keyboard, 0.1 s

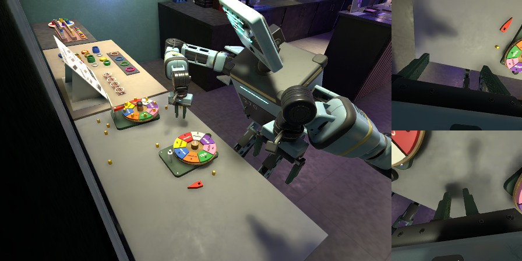R -47 672 893, 0 100 0, -99 0 17, 26. L 243 475 409, 0 100 0, -58 0 82, 110. Base. Camera 740, 3 65 76, 100 -5 0

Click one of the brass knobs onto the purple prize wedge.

R> f3 w23
